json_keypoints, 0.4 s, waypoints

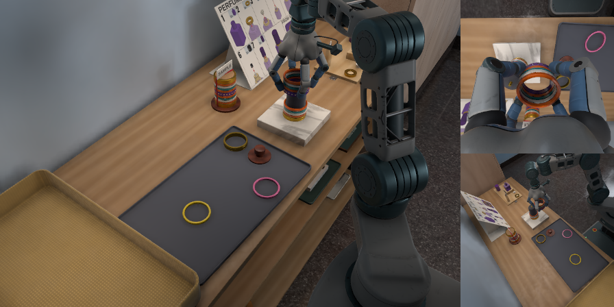R 476 -347 200, 0 1 -100, 72 70 0, 65, tips 0 -42 157, 42 0 157, 0 42 157, -42 0 157. Base. Camera 56 508 843, 44 -57 -69, -81 -59 -2
{"arm": {"points": [476.7, -348.3, 320.1, 445.6, -377.2, 200.0, 506.7, -317.7, 200.1], "thumb": [0.0, -41.7, 156.8], "index": [42.4, 0.0, 157.1], "middle": [0.0, 42.5, 157.3], "ring": [-41.8, 0.0, 157.0]}, "base": [0.0, 0.0, 0.000]}

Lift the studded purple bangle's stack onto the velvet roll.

{"arm": {"points": [484.8, -408.9, 313.7, 459.5, -433.7, 193.7, 510.2, -384.4, 193.7], "thumb": [0.0, -35.8, 155.4], "index": [31.2, 0.0, 154.5], "middle": [0.0, 31.9, 154.6], "ring": [-31.0, 0.0, 154.1]}, "base": [0.1, 0.0, 0.000]}
